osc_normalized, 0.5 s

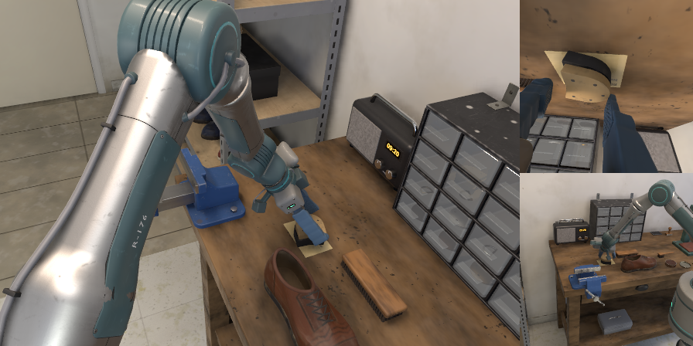R 688 -111 46, 40 -46 -79, 84 54 11, 78. Camera -23 -228 731, 73 26 -63, 36 -93 4

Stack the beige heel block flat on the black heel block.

[-0.028, 0.054, 0.111, 0.000, 0.000, 0.000, -1.00]
